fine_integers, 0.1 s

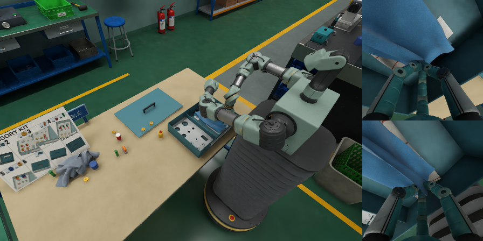R 352 -51 62, -8 0 -100, -99 -14 8, 0, tips 0 -8 148, 9 5 150, -5 1 147. L 554 -61 44, 10 0 -99, 33 94 3, 0, tips 0 4 148, 5 -6 147, -9 -6 148. Base. Camera 18 794 1062, 42 -48 -77, -70 -71 5
35152,-5136,6230,23330,-20224,-899,0,0,-785,14771,870,526,15032,-532,122,14714,55402,-6051,4376,5188,29970,199,0,0,430,14834,460,-614,14686,-927,-580,14836,0,0,0

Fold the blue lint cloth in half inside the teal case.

35224,-5583,5577,23172,-20352,-961,652,0,603,14009,-1391,-759,13585,1066,-675,13627,55483,-6490,3581,5473,29835,231,449,0,-1085,13974,-884,524,13729,842,519,13738,4,-2,0
